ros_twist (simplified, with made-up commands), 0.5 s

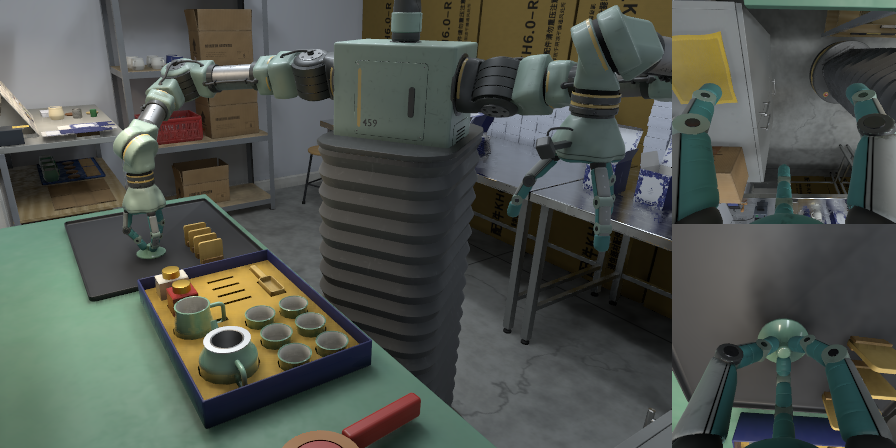R 351 -502 935, 0 1 -100, -60 80 1, 14, tips 0 -15 147, 12 7 147, -14 8 146. L 375 403 1181, 0 0 -100, 0 -100 0, 142, tips 0 82 147, 71 -41 147, -71 -41 147. Base. Camera 1157 428 1456, -82 -43 -38, -47 88 0

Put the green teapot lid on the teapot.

right_twist: {linear: {x: 0.000, y: 0.001, z: 0.046}, angular: {x: 0.00, y: 0.00, z: 0.00}}
right_gripper: {position: 0.000}
right_thumb: {thumb_x: 0.000, thumb_y: 0.006, thumb_z: -0.002}
right_index: {index_x: -0.007, index_y: -0.004, index_z: -0.004}
right_middle: {middle_x: 0.006, middle_y: -0.003, middle_z: -0.003}
left_twist: {linear: {x: 0.000, y: 0.000, z: 0.000}, angular: {x: 0.00, y: 0.00, z: 0.00}}
left_gripper: {position: 0.142}
left_thumb: {thumb_x: 0.000, thumb_y: 0.000, thumb_z: 0.000}
left_index: {index_x: 0.000, index_y: 0.000, index_z: 0.000}
left_middle: {middle_x: 0.000, middle_y: 0.000, middle_z: 0.000}
cmd_vel: {linear: {x: 0.000, y: 0.000}, angular: {z: 0.000}}
